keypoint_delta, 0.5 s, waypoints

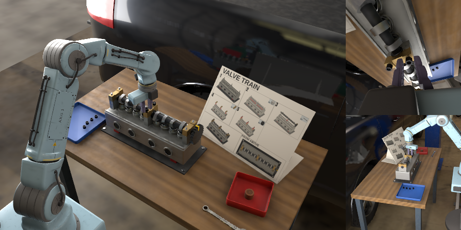R -95 838 1055, 1 100 0, -76 1 -65, 21. Base. Camera 1030, 0 64 77, 100 0 0

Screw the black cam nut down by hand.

R490500504459500513541500487 B500500500
